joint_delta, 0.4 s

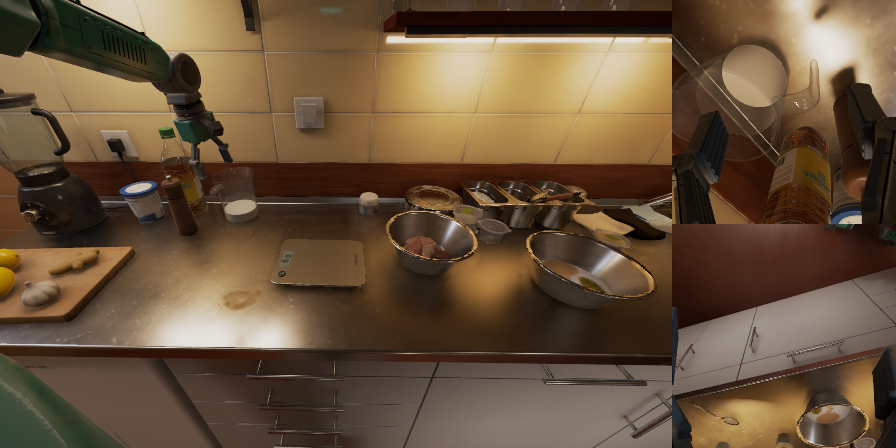R joints 170 -20 -48 113 21 -76 -54, 313 -448 343, 0 0 -100, 0 100 0, 116. L joints 154 42 -6 75 -33 -62 80, 517 641 202, 17 1 -99, -98 -11 -17, 80. Torso joints 324. Base. Head 30 33. Camera 120 47 447, 72 42 -55, 50 -87 0

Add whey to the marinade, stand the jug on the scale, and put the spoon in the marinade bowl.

R500502499500499501499500 L442527514415506488463500 B500500500
